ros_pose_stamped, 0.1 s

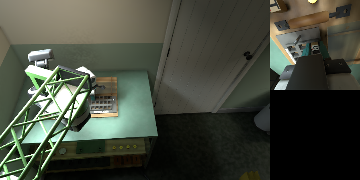R 707 139 48, 0 0 -100, 92 38 0, 33. Base. Camera -30 -364 1266, 59 14 -79, 31 -95 6
pose: {position: {x: 0.7072, y: 0.1391, z: 0.0476}, orientation: {x: -0.556, y: -0.831, z: 0.002, w: 0.001}}
gripper: {position: 0.0328}
base: {forward: 0.0000, left: 0.0000, turn_left: 0.000}

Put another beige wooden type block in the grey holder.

pose: {position: {x: 0.7073, y: 0.1392, z: 0.0543}, orientation: {x: -0.556, y: -0.831, z: 0.002, w: 0.001}}
base: {forward: -0.0001, left: 0.0002, turn_left: 0.000}
